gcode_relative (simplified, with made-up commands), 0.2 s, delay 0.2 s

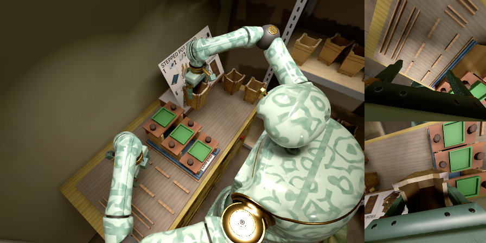R 493 -155 1092, 0 0 -100, 0 100 0, 90. L 465 261 1004, 0 0 -100, 34 -94 0, 110. Base. Camera 148 371 1739, 37 -44 -82, -79 -61 -3

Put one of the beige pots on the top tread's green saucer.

T1 G91 G1 X20.4 Y40.2 Z14.1 A0.2 B0.0 C-0.5 S79.8
